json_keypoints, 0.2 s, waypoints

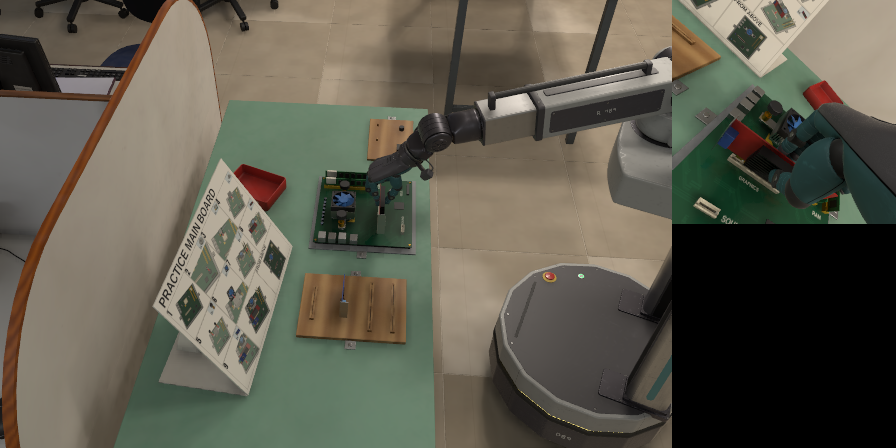R 622 375 85, 0 0 -100, 93 36 0, 6, tips 15 36 122, 23 57 122, 6 57 123, -8 28 64, -17 31 56. Base. Camera 191 1525 1228, 31 -63 -71, -90 -43 0
{"arm": {"points": [622.8, 375.4, 204.9, 610.3, 370.2, 84.9, 634.5, 379.7, 84.8], "thumb": [14.6, 36.2, 121.6], "index": [23.4, 57.3, 121.8], "middle": [5.9, 57.3, 122.9], "ring": [-7.7, 28.3, 64.3], "little": [-16.6, 30.7, 56.3]}, "base": [0.0, 0.0, 0.000]}

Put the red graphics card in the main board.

{"arm": {"points": [619.3, 374.8, 201.4, 612.5, 372.0, 81.3, 631.2, 379.2, 81.7], "thumb": [22.6, 80.3, 91.6], "index": [18.8, 33.2, 111.0], "middle": [4.2, 32.1, 107.1], "ring": [-7.9, 28.4, 62.5], "little": [-16.5, 30.8, 57.8]}}
